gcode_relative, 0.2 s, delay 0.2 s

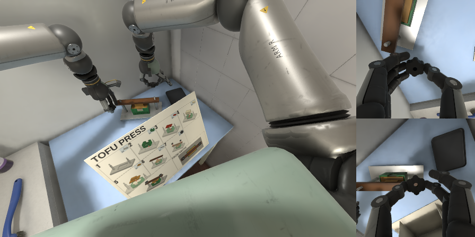R 657 -60 191, 15 0 -99, -16 -99 -3, 29, tips 0 -24 147, 23 34 147, 0 23 148, -23 94 135. L 597 172 150, -1 -1 -100, -100 -1 1, 30, tips 0 23 145, 23 -20 147, 0 -24 147, -23 -20 146. Base. Camera 125 -23 608, 54 -18 -82, -32 -95 0

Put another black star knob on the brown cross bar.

T1 G91 G1 X-15.3 Y3.1 Z-8.8 A-3.0 B-6.0 C9.2 S13.9
T2 G91 G1 X20.7 Y-12.9 Z4.6 A0.3 B0.1 C4.1 S14.5
